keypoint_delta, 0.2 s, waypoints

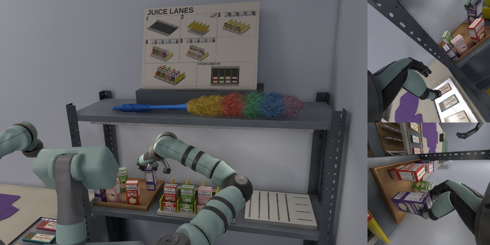R -157 519 1102, 8 77 64, -99 0 13, 29, tips 13 18 104, 17 59 105, 3 60 105. L -486 460 967, 0 100 0, -12 0 -99, 48, tips 12 -9 104, 17 -70 105, 4 -70 105. Base. Camera 648, -1 29 96, 100 4 0

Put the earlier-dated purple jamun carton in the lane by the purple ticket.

R515495488505491504537489510t502522494i499486496m500494498 L500500500499500495500501504t500500500i500500500 B500500500
